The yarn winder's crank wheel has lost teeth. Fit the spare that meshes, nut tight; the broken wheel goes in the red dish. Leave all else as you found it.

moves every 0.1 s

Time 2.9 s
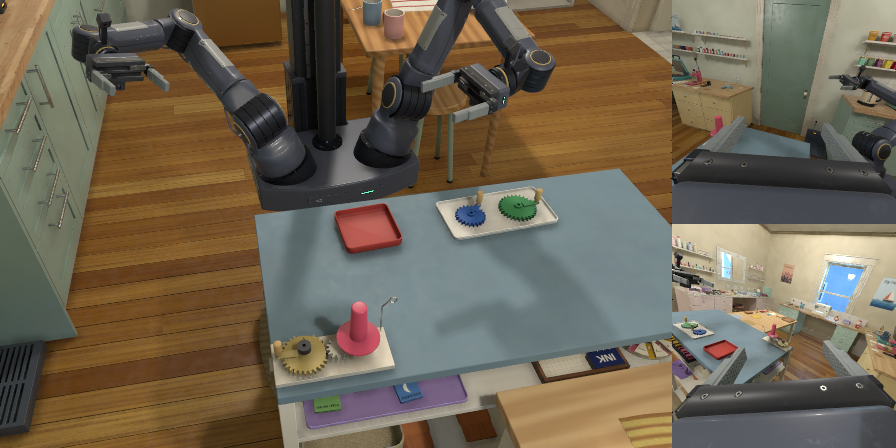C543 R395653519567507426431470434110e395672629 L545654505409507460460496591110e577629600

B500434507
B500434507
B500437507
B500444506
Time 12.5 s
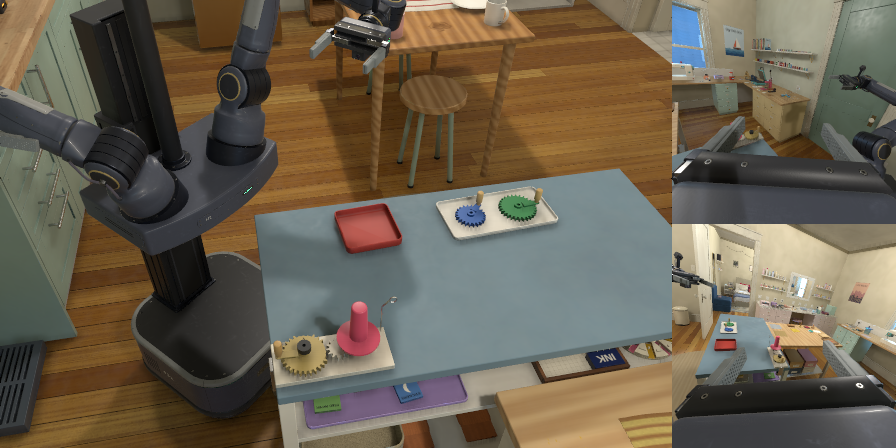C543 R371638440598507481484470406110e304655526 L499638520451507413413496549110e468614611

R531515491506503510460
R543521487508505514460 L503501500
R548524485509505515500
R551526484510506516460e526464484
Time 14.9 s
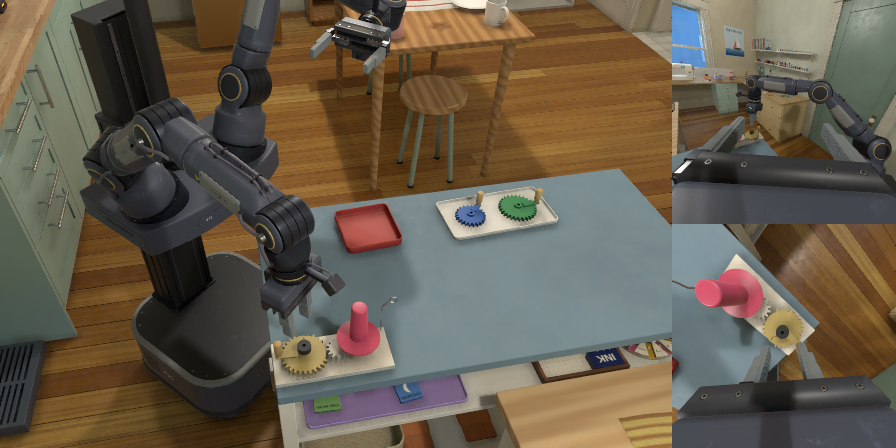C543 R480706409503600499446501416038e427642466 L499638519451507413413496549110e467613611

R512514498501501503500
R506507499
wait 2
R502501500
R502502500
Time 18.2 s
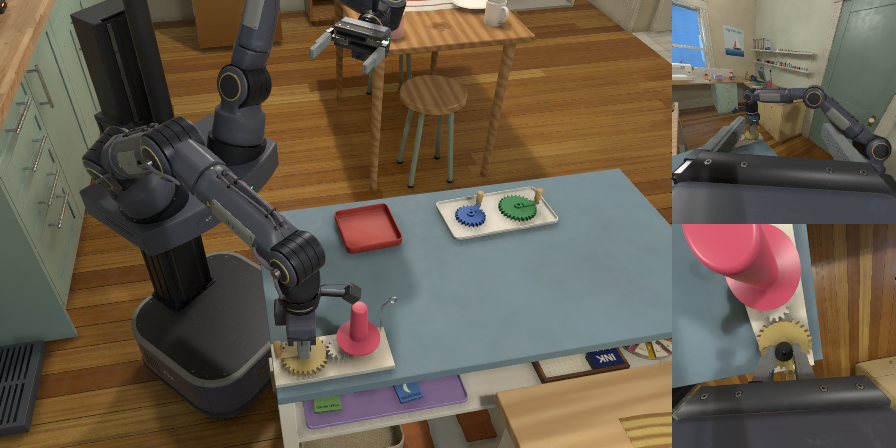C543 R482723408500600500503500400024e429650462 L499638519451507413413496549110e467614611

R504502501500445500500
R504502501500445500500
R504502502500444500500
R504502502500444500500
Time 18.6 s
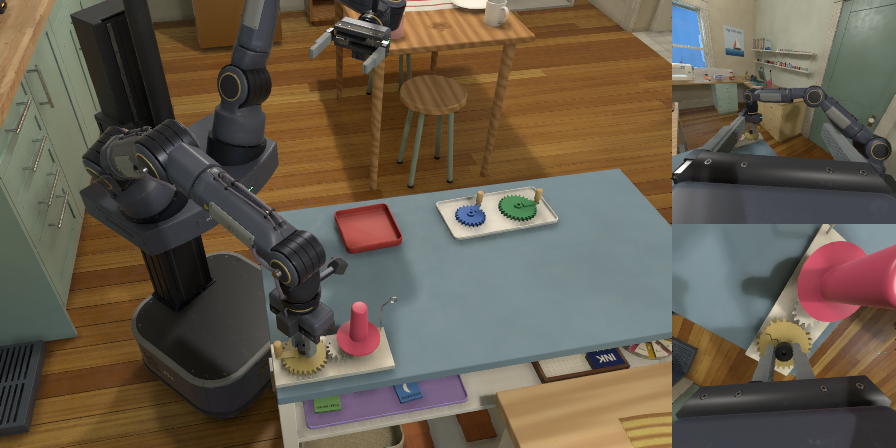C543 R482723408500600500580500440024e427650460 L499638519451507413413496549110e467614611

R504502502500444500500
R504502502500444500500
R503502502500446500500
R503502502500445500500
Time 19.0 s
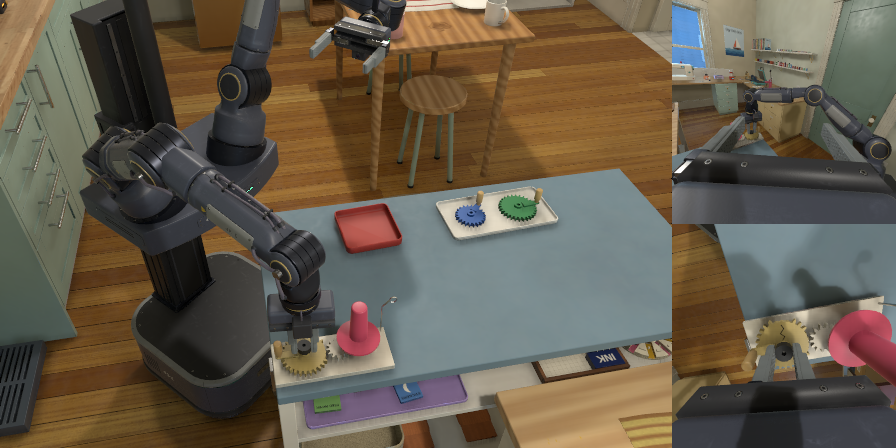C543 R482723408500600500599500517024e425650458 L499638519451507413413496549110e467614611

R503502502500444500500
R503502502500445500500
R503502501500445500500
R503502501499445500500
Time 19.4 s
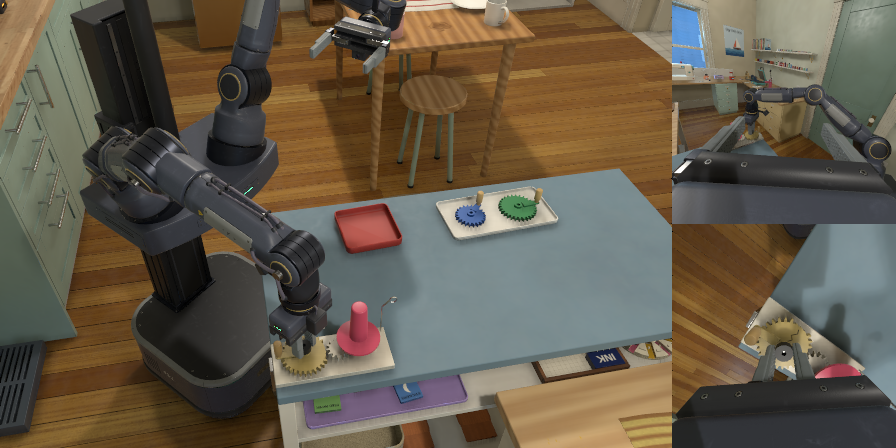C543 R482723408500600500556500583024e423651456 L499638519451507413413496549110e467613611

R503502501499446500500e489501491
R503502501499444501500
R503502501499445501500
R503502501500445500500
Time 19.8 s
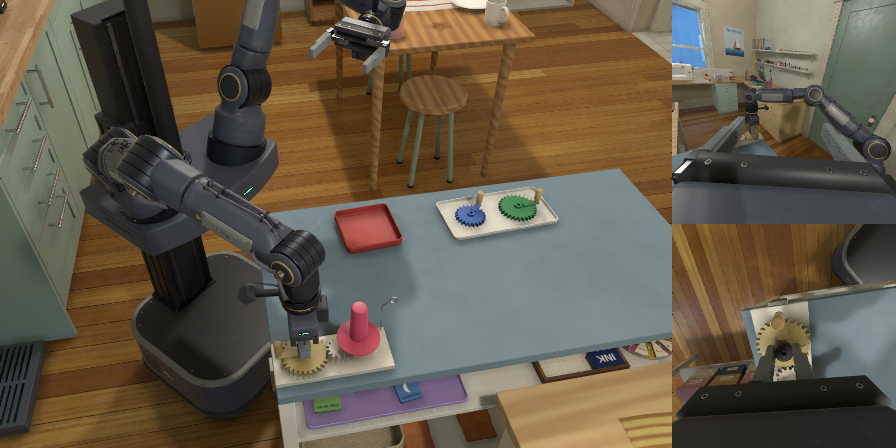C543 R482723408500600500479500598024e421653453 L499638519451507413413496549110e467614611

R503502500500445500500
R503502500500445500500
R503502500500444500500
R503502500499444500500
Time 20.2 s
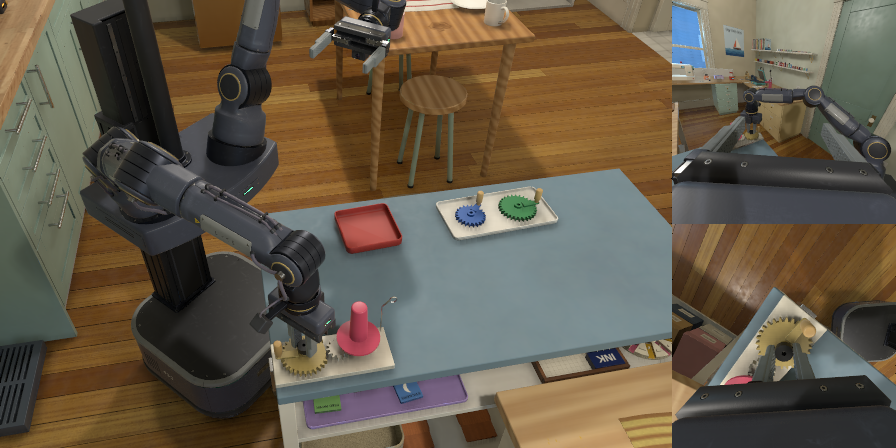C543 R482723408500600500415500553024e420655451 L499638520451507413413496549110e467614611

R503502500499444500500
R504502500500445500500
R504502500500445500500
R504502500499445500500
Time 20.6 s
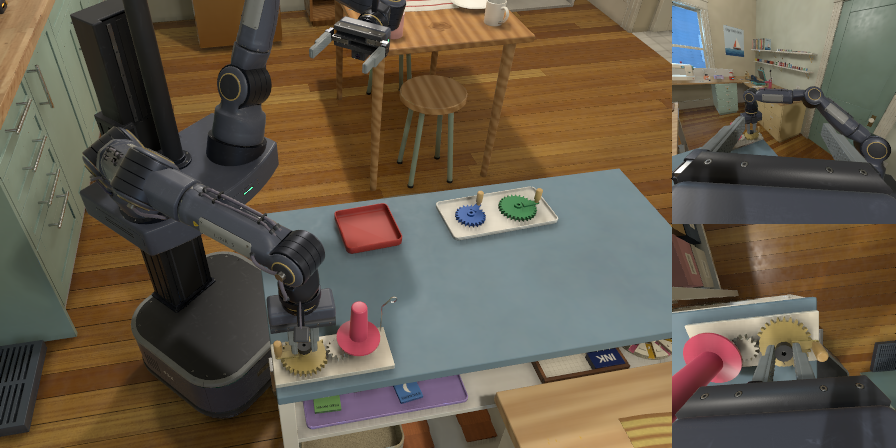C543 R482723408500600500403500476024e419656450 L499638520451507413413496549110e467614611

R504502500499448500510
R504502500500467500500
R504502500500487500500
hold
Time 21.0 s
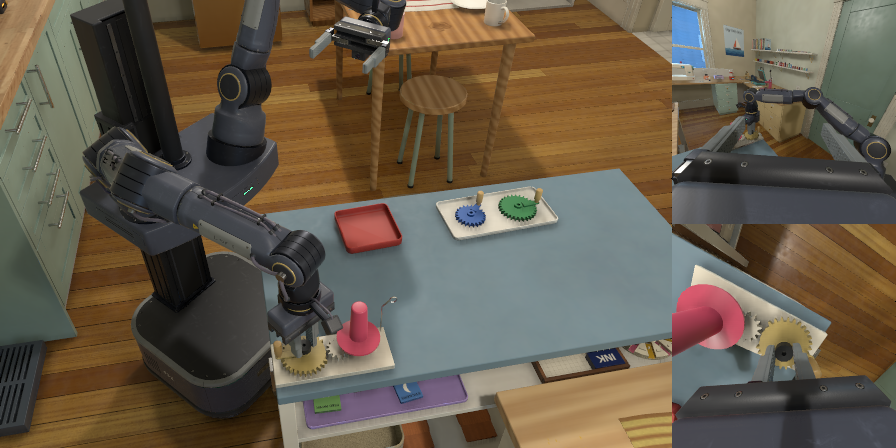C543 R482723408500600501426500433025e418657449 L499638519451507413413496549110e467614611

hold
hold
hold
hold
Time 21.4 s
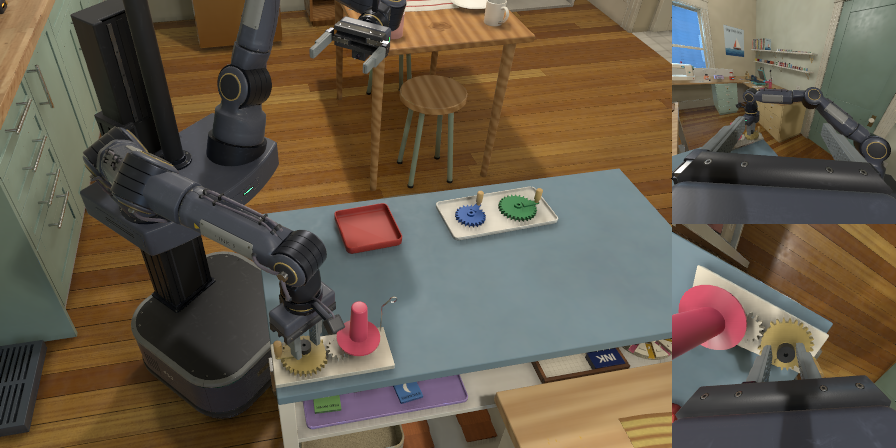C543 R483723408500600500426500432034e418657449 L499638519451507413413496549110e467614611

hold
hold
R502501500500522500500
R502501500500545500500
R502501500500554500500
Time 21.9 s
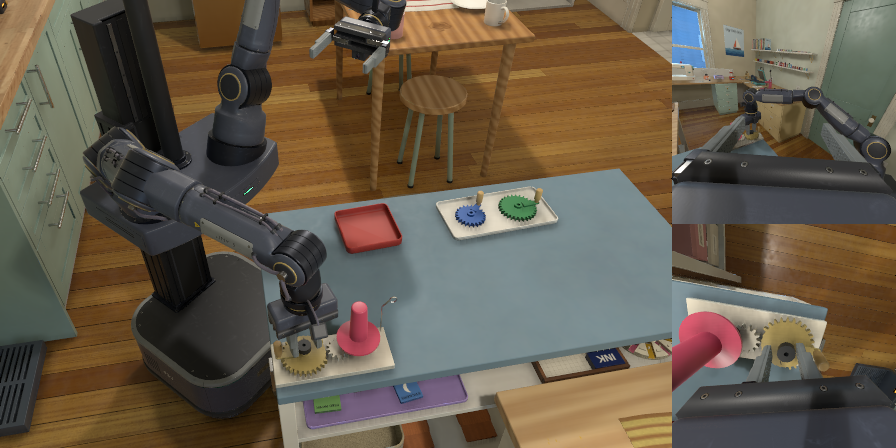C543 R483723408500600500405500469034e419656450 L499638519451507413413496549110e467614611

R501501499500556500500e495495500
R501501500500555500500
R501501500500556500500
R502500500500556500500
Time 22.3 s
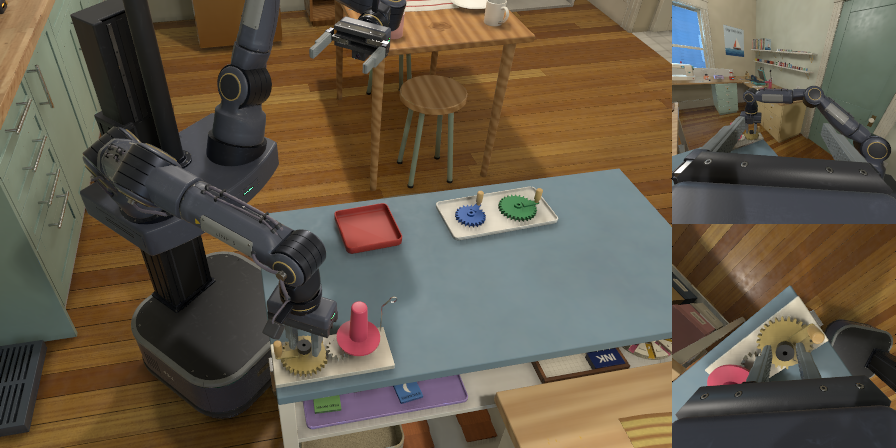C543 R483723408500600500408500539034e419655451 L499638519451507413413496549110e467614611

R502501500501555500500
R502501500501555500500
R502501500500555500500
R502501500500555500500
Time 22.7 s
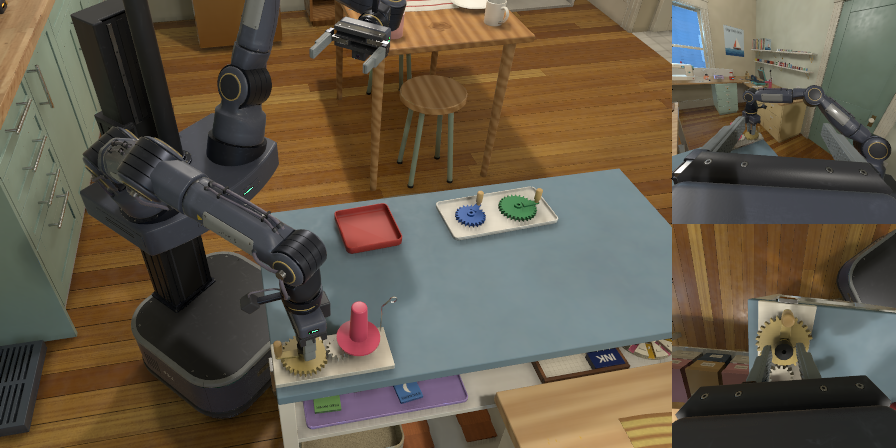C543 R483723408500600500475500597034e421653453 L499638519451507413413496549110e467614611

R501501500500555500500
R502501500500556500500
R502501500500555500500
R501501500501555500500
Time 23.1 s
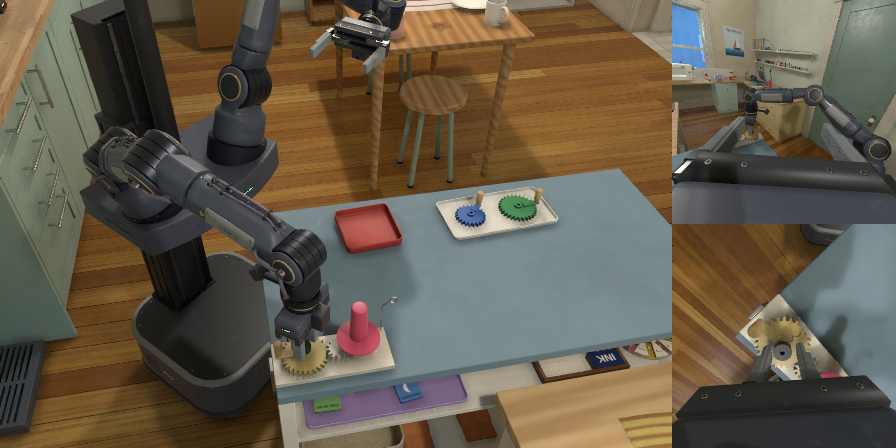C543 R483723408500600500554500584034e423652455 L499638519451507413413496549110e467614611

R501501500501555500500
R501501499500556500500
R502501500500556500500
R502501500500555500500e497495502
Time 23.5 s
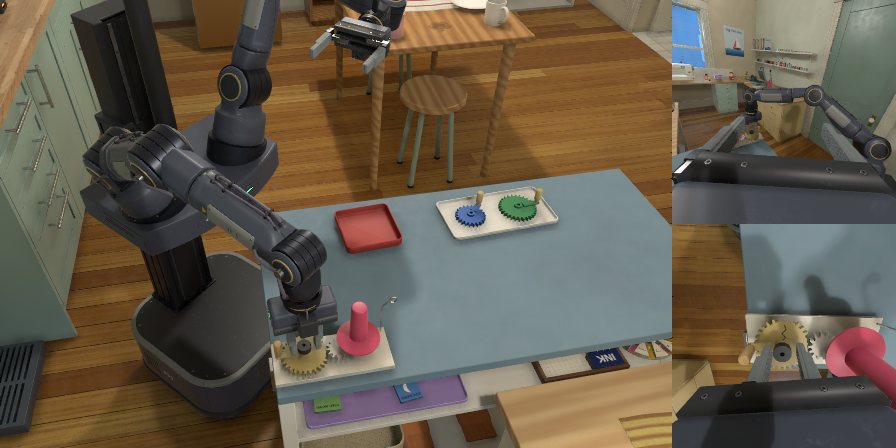C543 R483723408500600500596500528034e425651458 L499638519451507413413496549110e467614611

R502501500500555500500
R501501500500555500500
R502501500500555500500
R502501500500556500500
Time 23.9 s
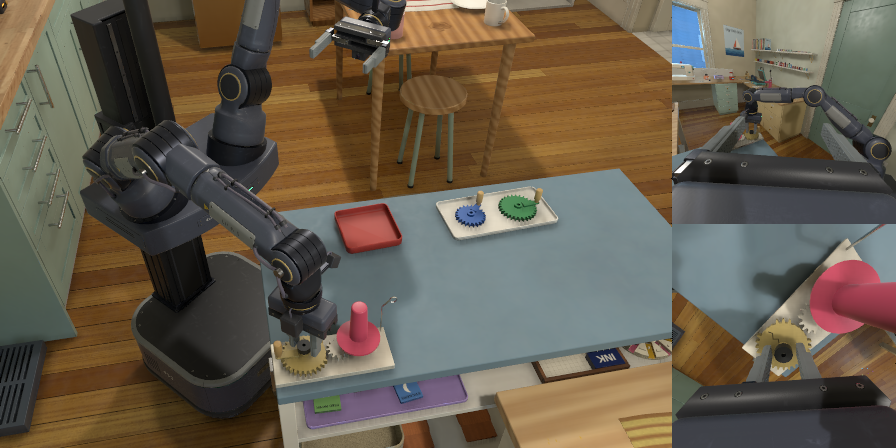C543 R483723408500600500580500440034e427650460 L499638520451507413413496549110e467614611

R502501499500552500500
R502501499500533499500
R502501500
R501501500500502500500
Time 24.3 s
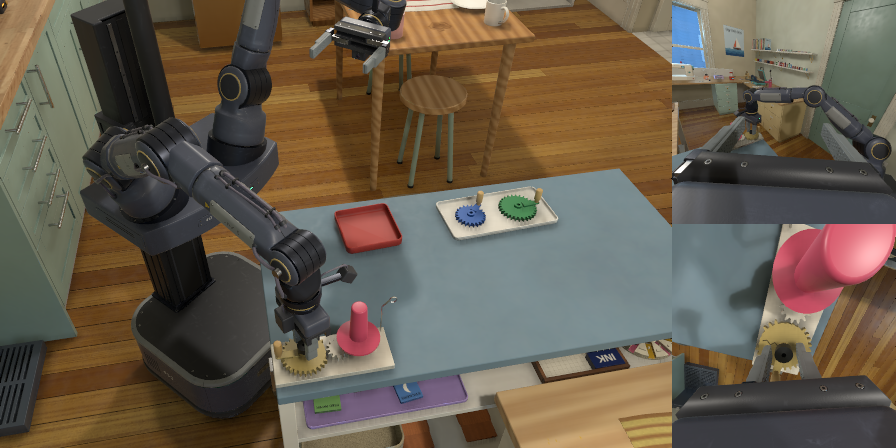C543 R483723408500600500551500414034e428650461 L499638519451507413413496549110e467614611

R501501500500500501466
hold
hold
hold
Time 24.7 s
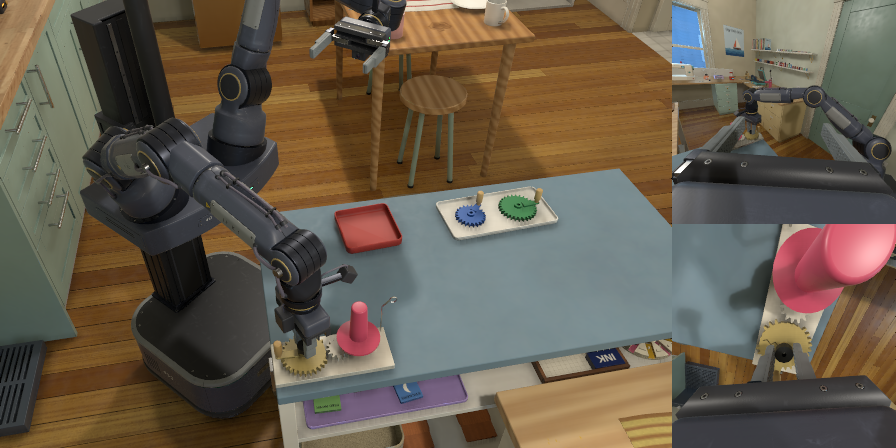C543 R482723408500600500551500414026e428650461 L499638519451507413413496549110e467614611

R502501500
hold
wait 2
R502501500500477500500
R502501500500454500500
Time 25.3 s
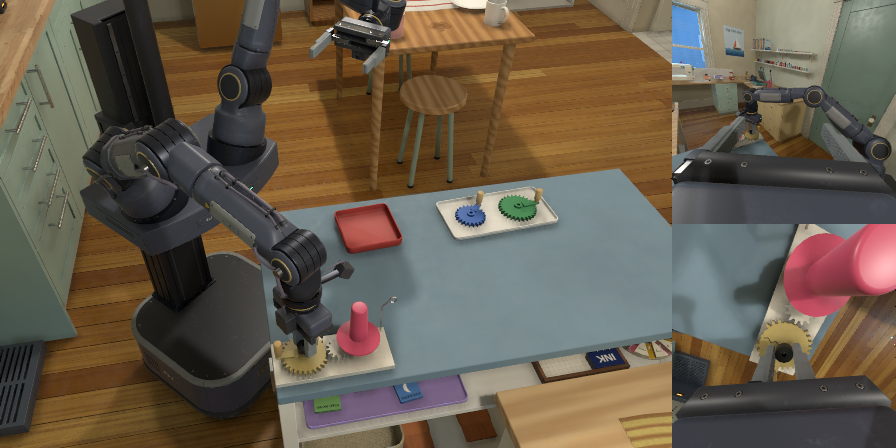C543 R482723408500600500569500427025e428650461 L499638519451507413413496549110e467614611

R502501500500445500500
R502501499500444500500
R503501499500444500500
R503501499499445500500
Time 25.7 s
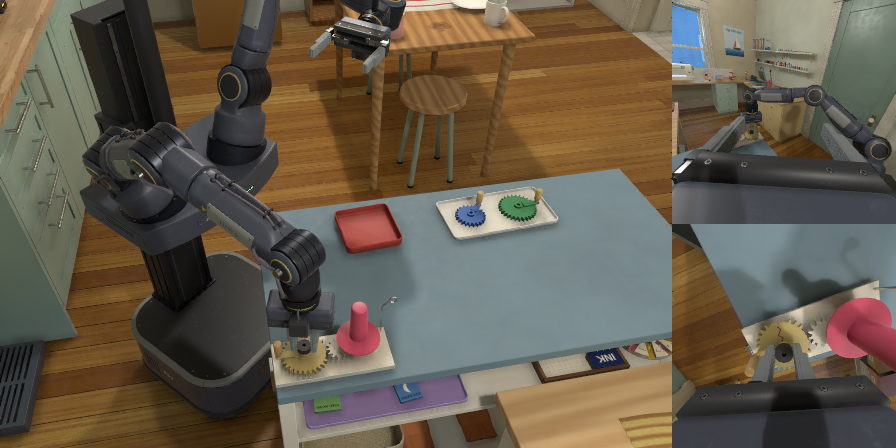C543 R482723409500600500600500491025e426650458 L499638520451507413413496549110e467614611

R503501499499445500500
R504501499500445500500
R504501499500445500500
R504501499499445500500
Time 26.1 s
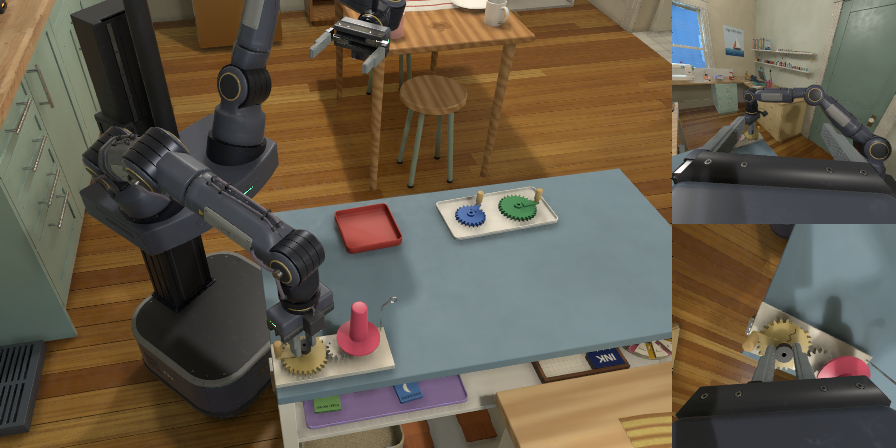C543 R482723408500600501568500573025e424651456 L499638519451507413413496549110e467614611

R505501499499444500500
R505501500499445500500
R505501500499443500500
R505501500499444500500
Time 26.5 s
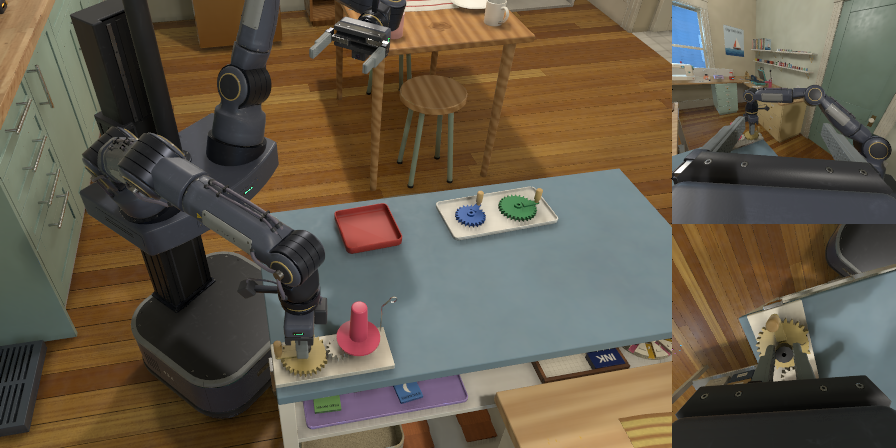C543 R482723408499600500503500600025e422653454 L499638519451507413413496549110e467614611

R505501501499445499500e489500491
R505501501500443499500
R505501502500443499500
R505501502500444499500 L502501501
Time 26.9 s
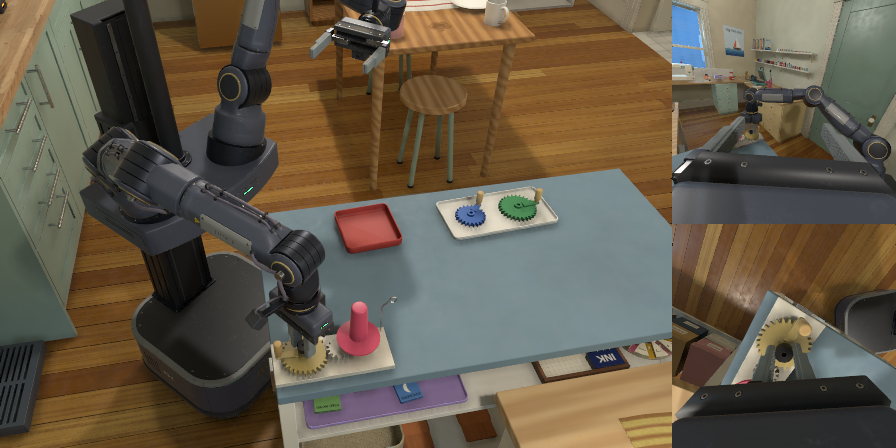C543 R482723408499600500422500562025e420654452 L499638519451507413413496549110e467614611

R505501502500444500500
R505501502500445500500
R504501503500445500500
R504501503500444500500
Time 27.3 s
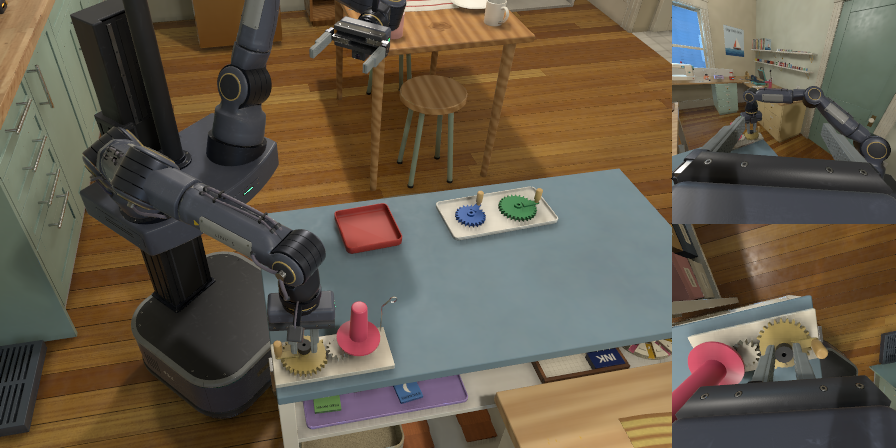C543 R482723408500600499401499486025e419656450 L499638520451507413413496549110e467614611

R504501503501444500500
R503501503501448500510
R503501503501468500500
R503501502501487500500
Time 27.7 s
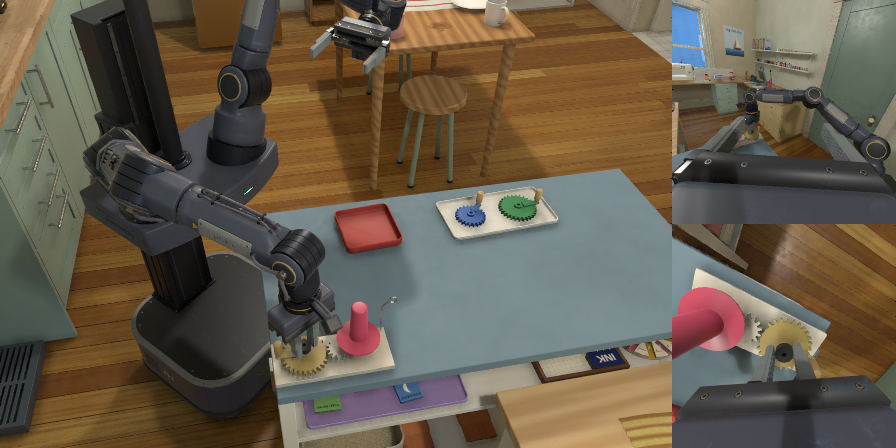C543 R483723408500600500426500433033e418657449 L499638520451507413413496549110e467614611

hold
R501501500500500500500
hold
hold
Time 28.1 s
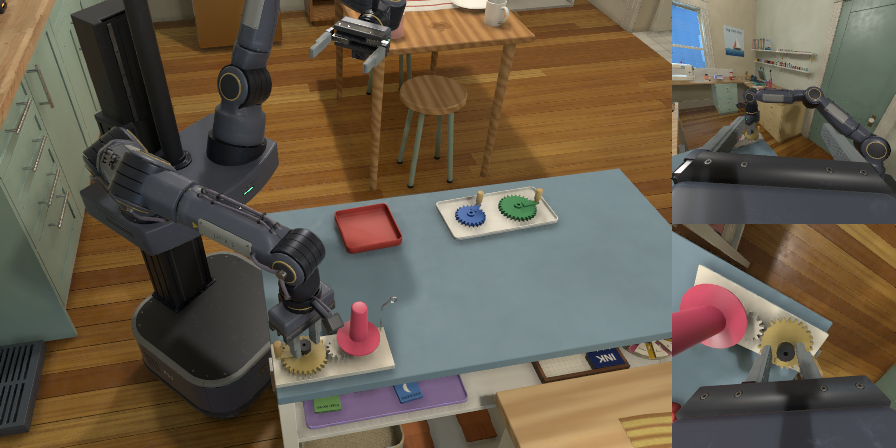C543 R483723408500600500427500432035e418657449 L499638520451507413413496549110e467614611

hold
R502501500500523501500
R502501500500546500500
R502501500500555500500
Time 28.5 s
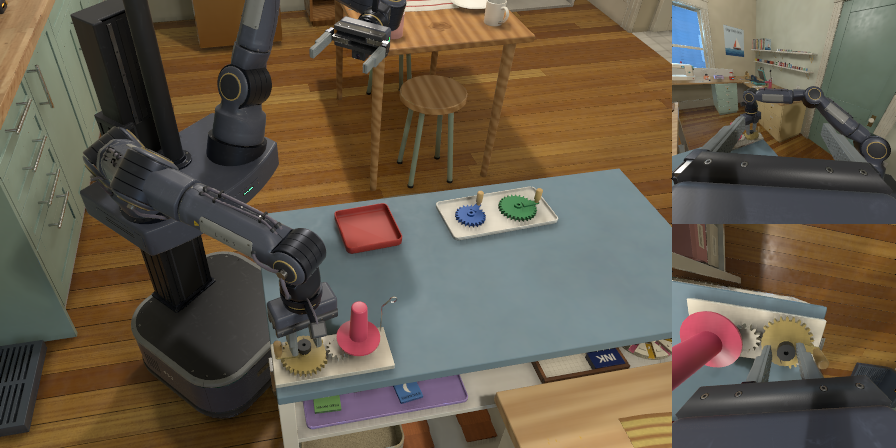C543 R483722408500600500405500469035e418656450 L499638520451507413413496549110e467614611

R501501499500554500500e496496500
R502501500501555500500
R502501500501555500500
R502501500500555500500
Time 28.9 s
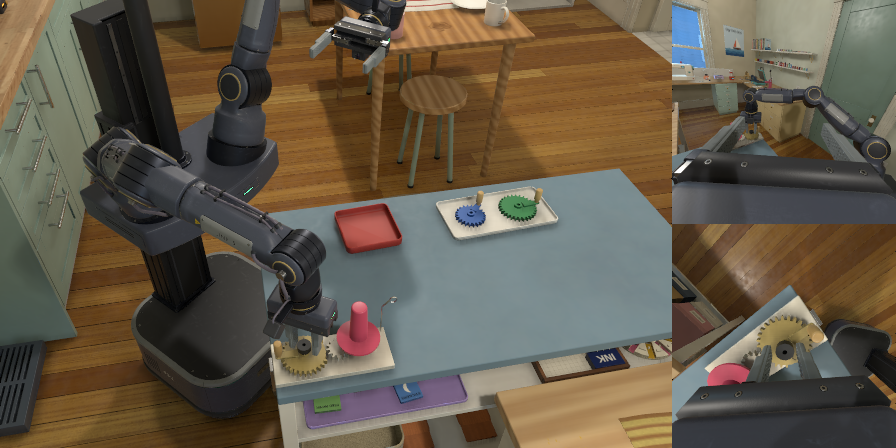C543 R483723408500600500408500538035e419655451 L499638520451507413413496549110e467614611

R502501500500556500500
R501501499500557500500
R501501499500556500500
R502501500500555500500
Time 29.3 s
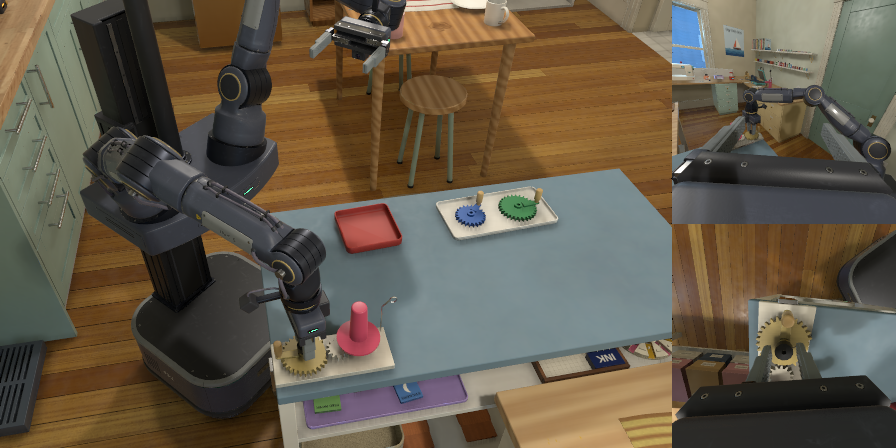C543 R482722408500600500475500597035e421653453 L499638520451507413413496549110e467614611

R502501500501555500500
R502501500501556500500
R502501500500556500500
R502501500500556500500
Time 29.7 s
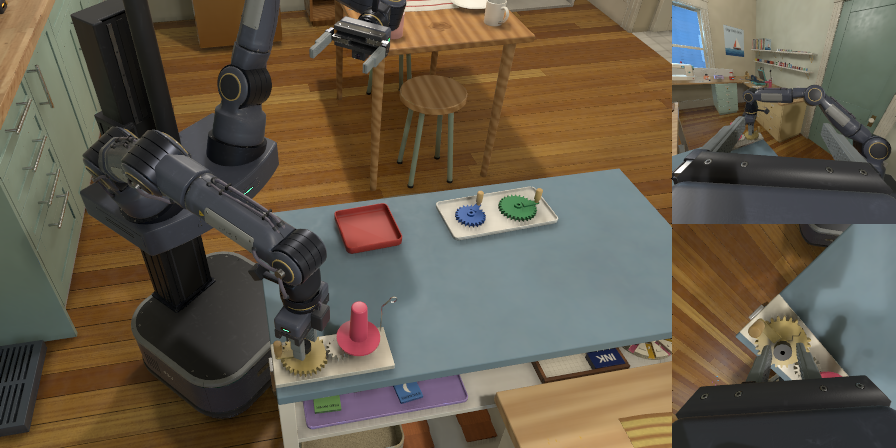C543 R483722408500600500553500585035e423652455 L499638520451507413413496549110e467614611

R502501500500555500500
R501501500500556500500
R501501500500556500500
R502501500500556500500
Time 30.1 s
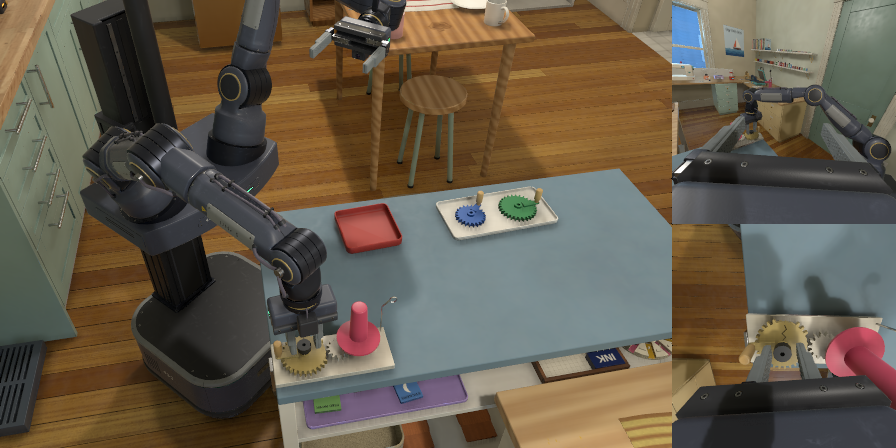C543 R483722408500600500596500528035e425650458 L499638520451507413413496549110e467614611

R502501499500555500500e498496501
R502501500500555499500
R501501500500555499500
R502501500501555500500
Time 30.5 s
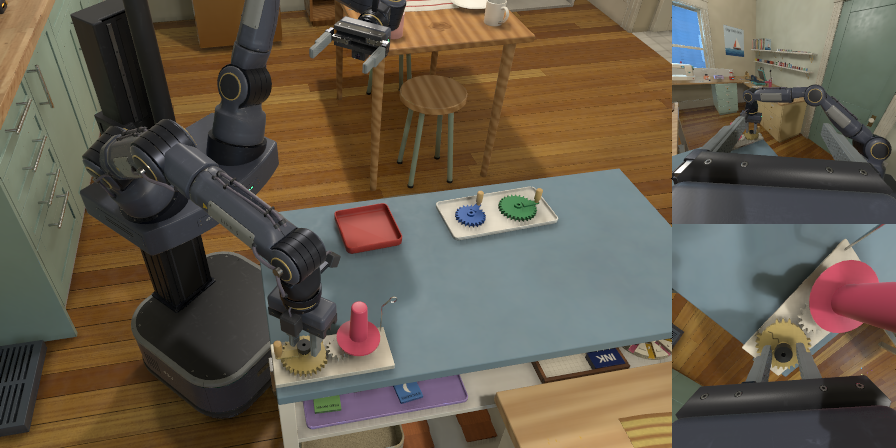C543 R483722408500600500580500440035e426649459 L499638520451507413413496549110e467613611

R502501499501552500500
R502502499500533500500
hold
R501501500
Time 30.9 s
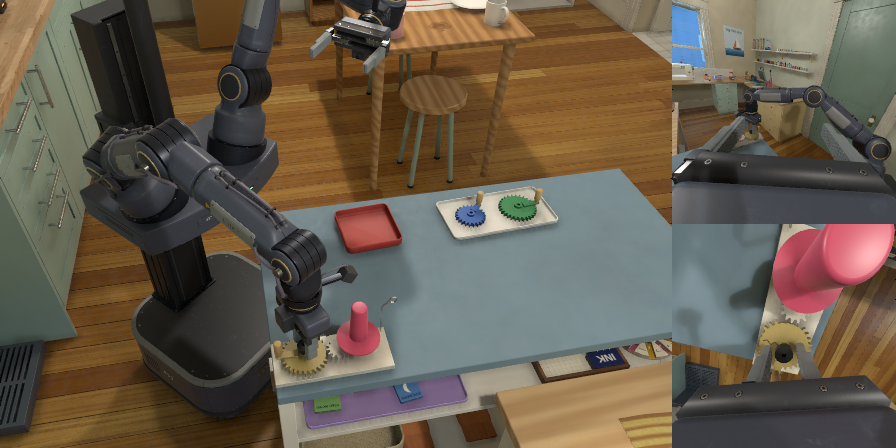C543 R483723408500600500551500414035e428650461 L499638520451507413413496549110e467613611

R501501500500500500465
R502501500
hold
hold
hold
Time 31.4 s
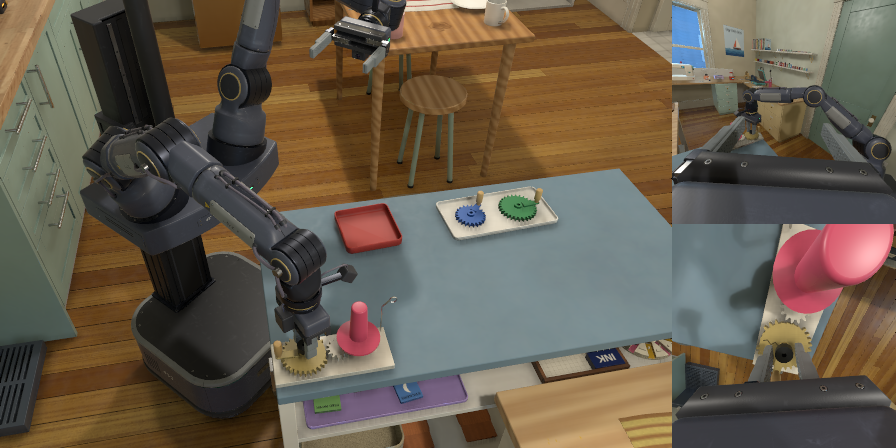C543 R483722408500600500551500414026e428650461 L499638520451507413413496549110e467613611

hold
hold
hold
R501501500500477500500
R501501500500454500500
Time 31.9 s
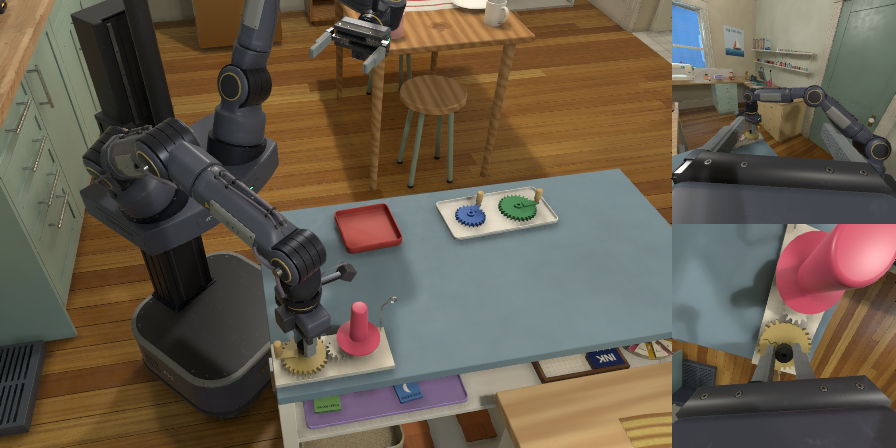C543 R483722408500600500561500421025e427649460 L499638520451507413413496549110e467613611

R502501499499445501500
R502501499499445500500
R502501499500445500500
R503501499500445500500
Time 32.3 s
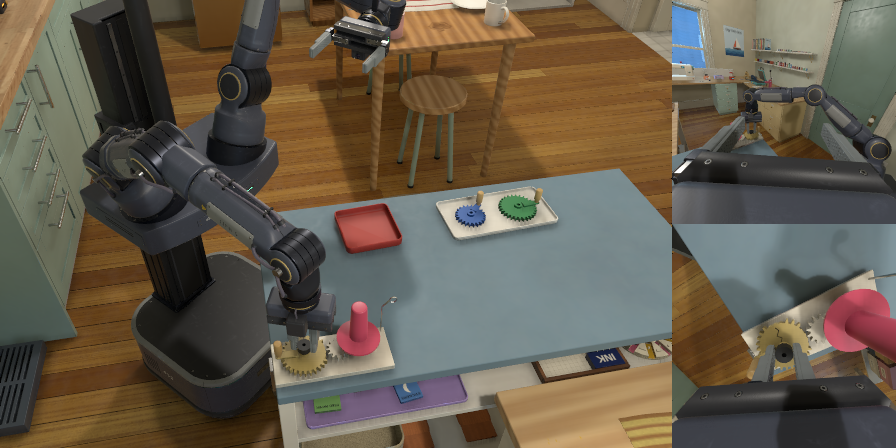C543 R482722409500600500600500490025e425650458 L499638520451507413413496549110e467613611

R503501498499444500500
R504501498499444500500
R504501499499444500500
R505501499499446500500
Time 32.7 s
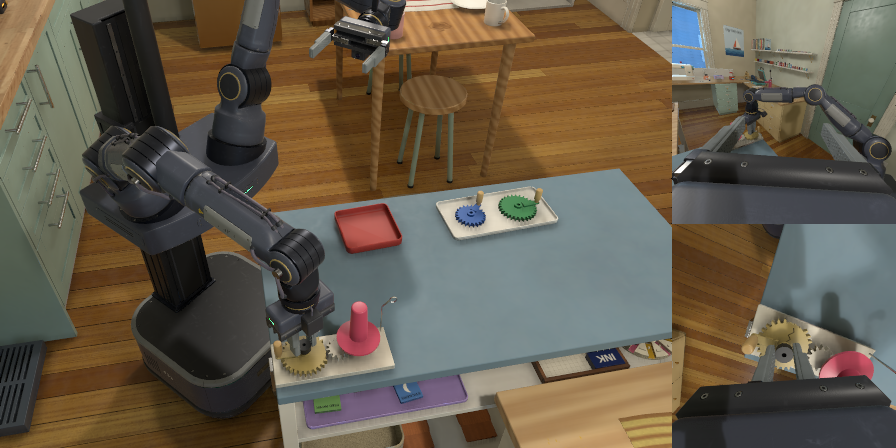C543 R482722409500600500575500567025e423651456 L499638520451507413413496549110e467613611

R505501499499445500500
R505501499499444500500
R506501500499444500500
R506501500499445499500
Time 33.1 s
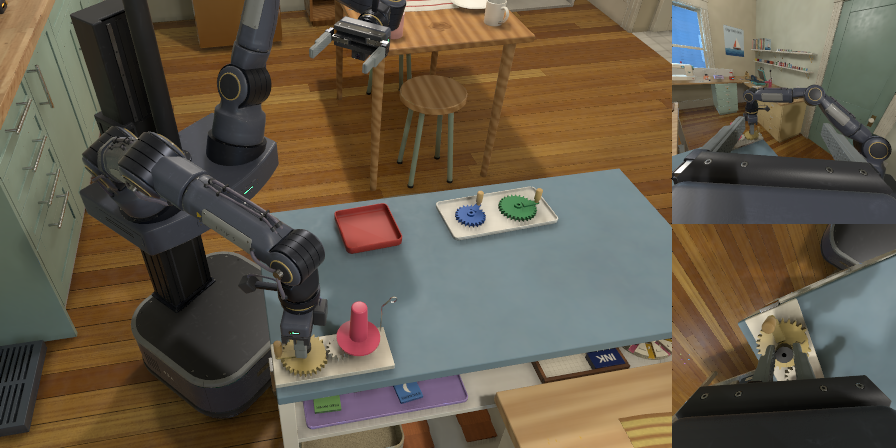C543 R481722408499600500503500600025e422652454 L499638519451507413413496549110e467613611

R506501501500444499500
R506501501500444499500
R506501502500444499500e489502492
R506501502500443499500
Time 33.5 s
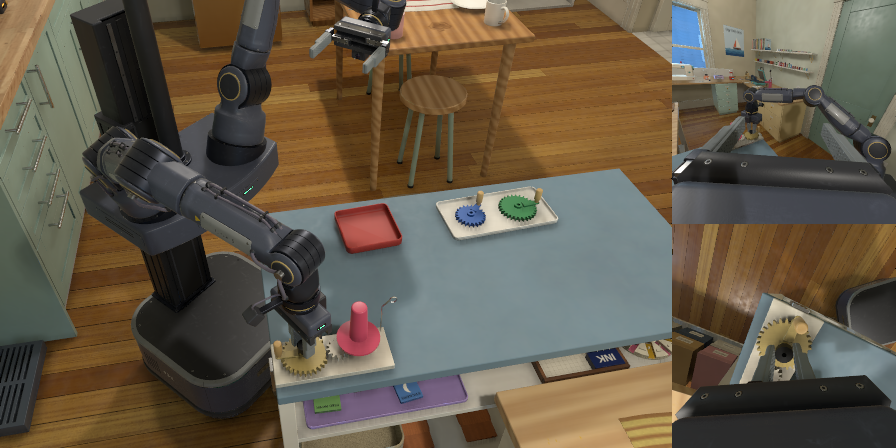C543 R482722408499600500429500570025e420654452 L499638520451507413413496549110e467613611

R505501503500444499500
R505501503500445500500
R505501503500444500500
R504501503501445500500
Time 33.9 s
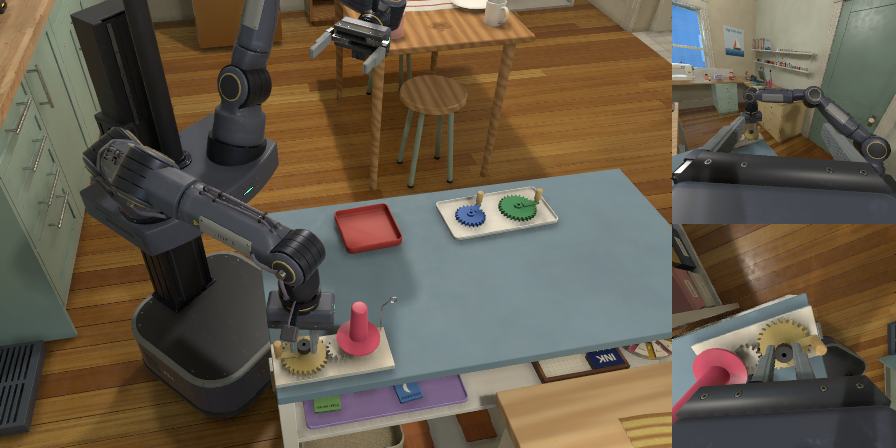C543 R482722407500600499400500497025e419656450 L499638520451507413413496549110e467614611

R504501503501443500500
R503501503501448500510
R503501503501467500500
hold
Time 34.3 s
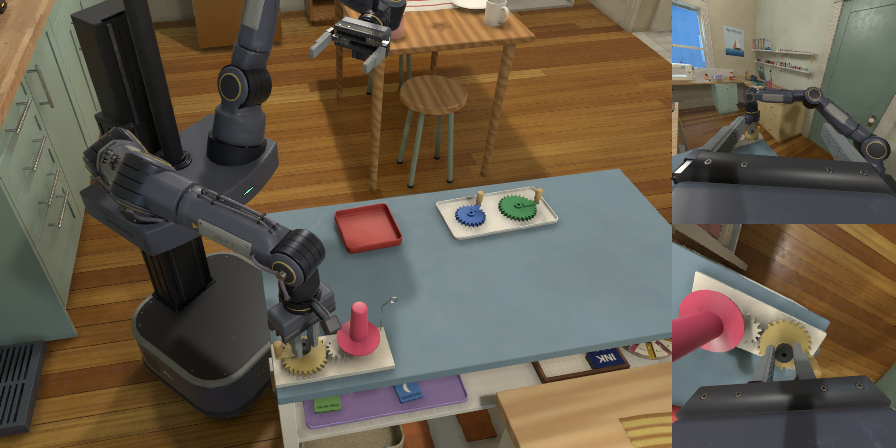C543 R482722408500600500423500436025e418657449 L499638520451507413413496549110e467614611

R502501501500498501500
hold
hold
hold
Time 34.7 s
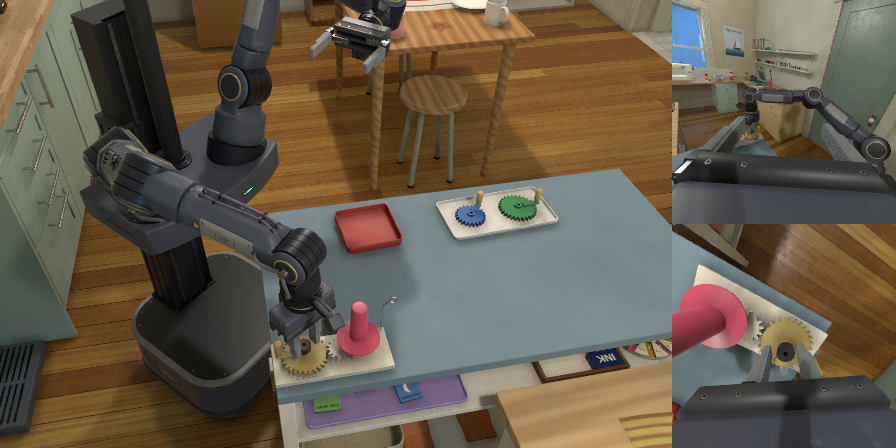C543 R483722408500600500427499432035e418657449 L499638520451507413413496549110e467614611

R502501500500523500500
R502501500500546499500
R502501500500556499500
R501501500500555500500
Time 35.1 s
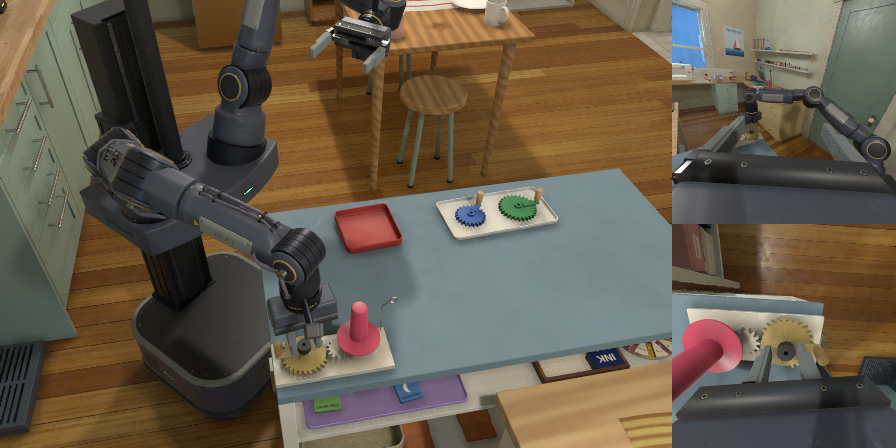C543 R483722408500600500402500479035e419655450 L499638520451507413413496549110e467614611

R501501500501555500500
R502501500501556500500e496496500
R502501500500556500500
R502501500500555500500
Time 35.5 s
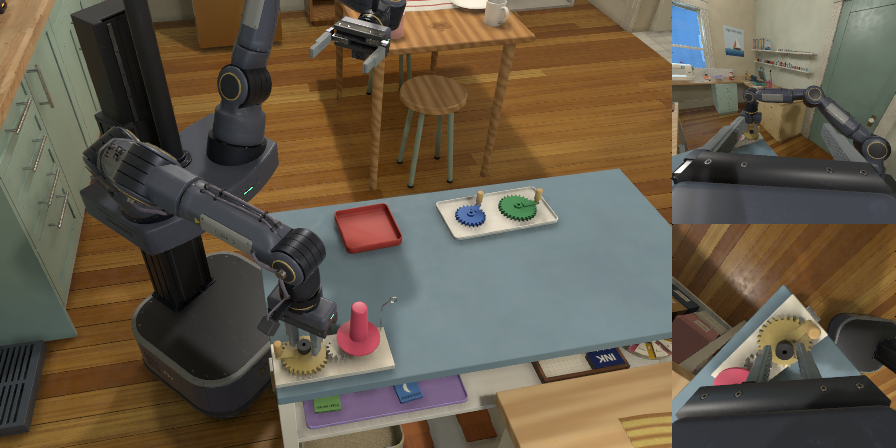C543 R483722408500600500418500557035e420654451 L499638520451507413413496549110e467613611

R502501500500555500500
R501501500501555500500
R501501500501556500500
R501501499500556500500
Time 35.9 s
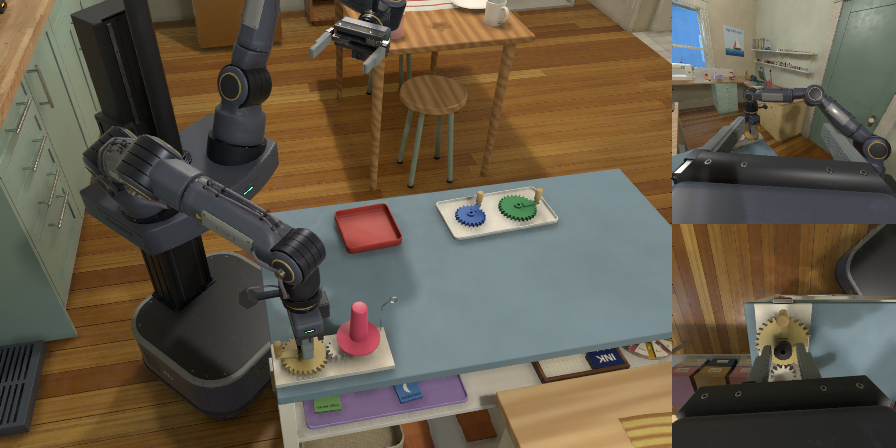C543 R482722408500600500485500599035e421653453 L499638520451507413413496549110e467613611

R502501499500556500500
R502501500500555500500
R502501500500556500500
R502501500501556500500
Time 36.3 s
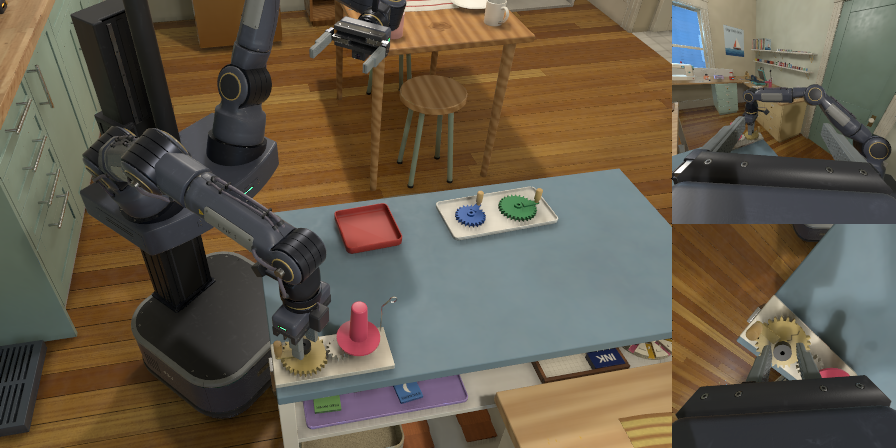C543 R483722408500600499562500578035e423651456 L499638520451507413413496549110e467613611

R502501500501556500500
R501501499500555500500
R502501500500555500500
R502501500500556500500
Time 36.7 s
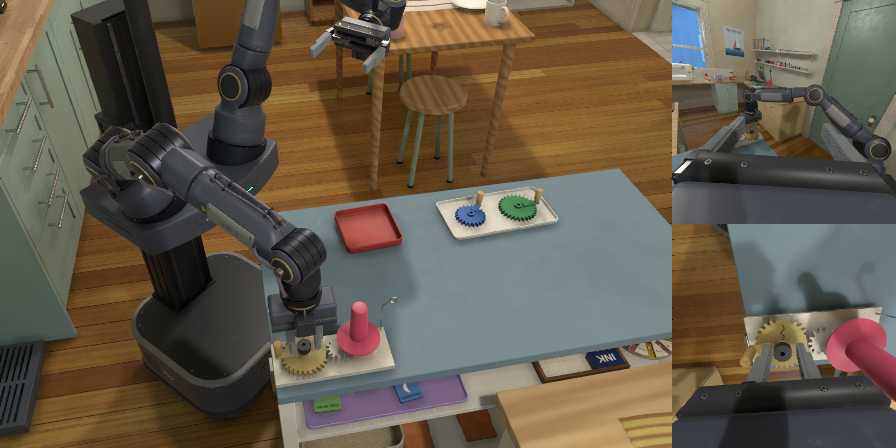C543 R483722408500600500599500517035e425650458 L499638520451507413413496549110e467613611

R502501500500554500500e498496501
R502501500500556500500
R501502499500555500500
R502501500500552499500
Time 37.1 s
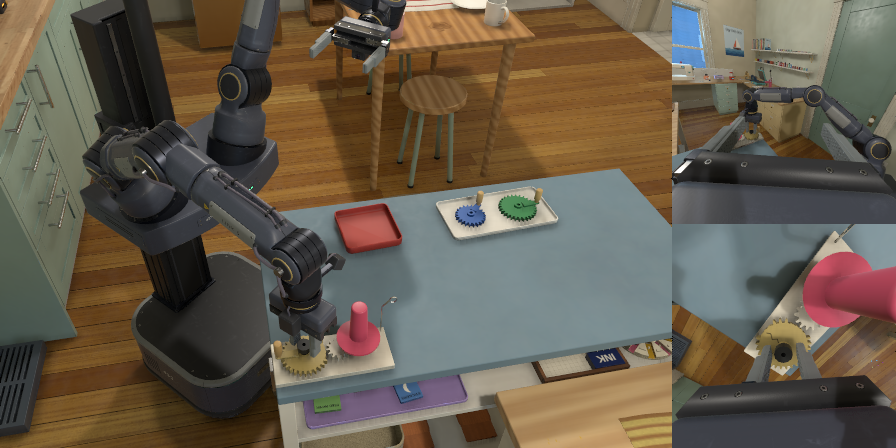C543 R483722408499600500573500432035e427650460 L499638520451507413413496549110e467613611

R502501500500532499500
R501501500500512500500
hold
R502501500500500500465
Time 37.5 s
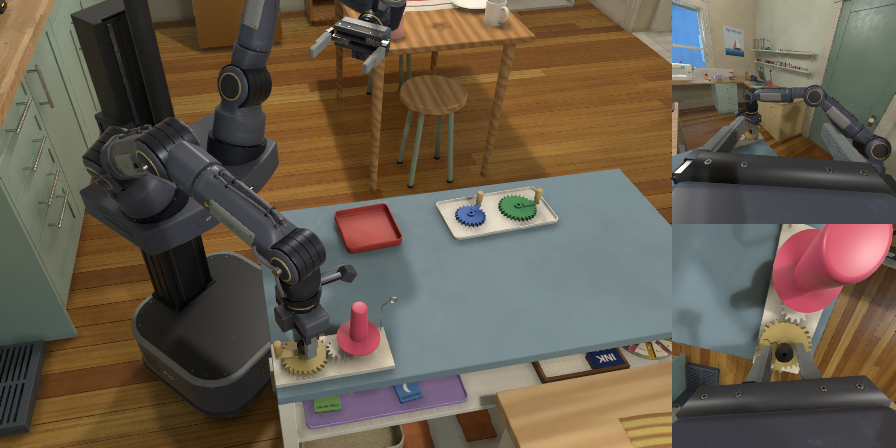C543 R482722408500600500550500414035e428649461 L499638520451507413413496549110e467613611

hold
hold
hold
hold
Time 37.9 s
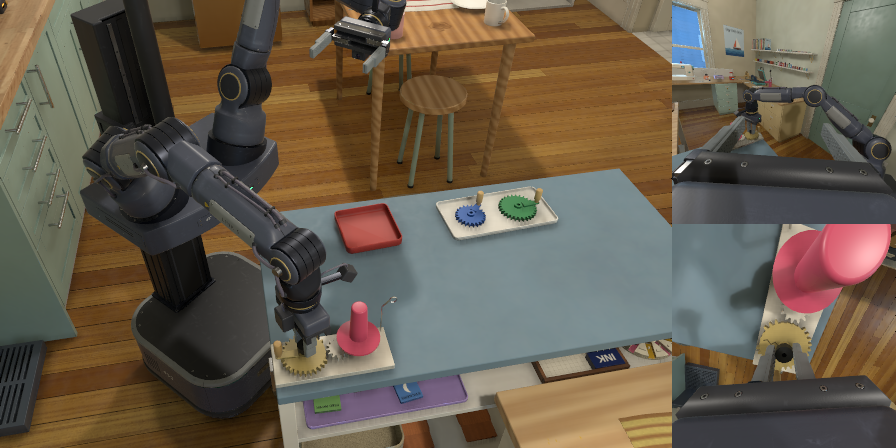C543 R483722408500600500551500414024e428649461 L499638520451507413413496549110e467613611

hold
R501501500500477501500
R501501500500454501500
R502501499500445501500
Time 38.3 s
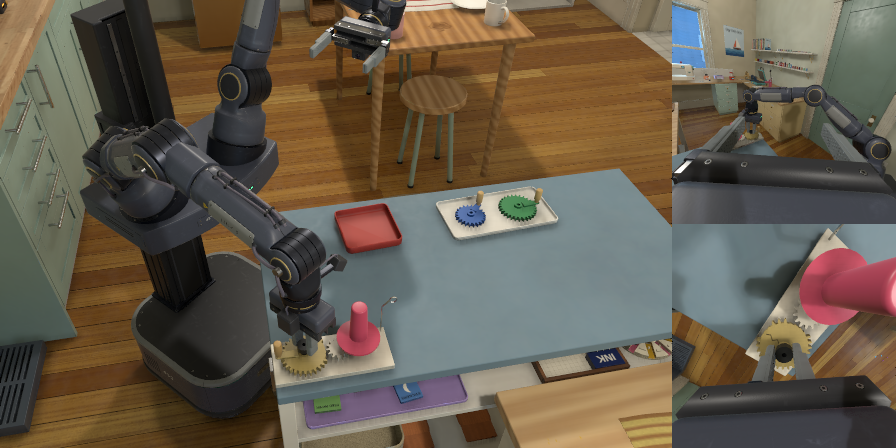C543 R482722409500600500582500443024e427649460 L499638520451507413413496549110e467613611

R502501499500445501500
R502501499499445500500
R503501498499445500500
R503501498499444500500
